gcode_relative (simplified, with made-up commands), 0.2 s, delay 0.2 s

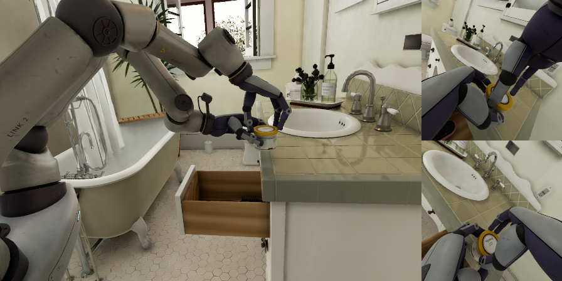R 671 23 325, 2 -4 -100, 100 -7 2, 63, tips 17 12 137, 26 90 138, 5 94 138, -15 84 134. L 667 22 292, 61 -67 -43, -75 -66 -3, 55, tips 17 -16 137, 26 -88 138, 5 -87 138, -11 -28 71. Camera 345 -586 527, 25 91 -33, 95 -29 -7

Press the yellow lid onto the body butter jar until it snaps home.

T1 G91 G1 X-0.5 Y1.2 Z-2.1 A0.0 B0.0 C0.0 S48.2
T2 G91 G1 X0.0 Y0.0 Z0.0 A0.0 B0.0 C0.0 S40.4
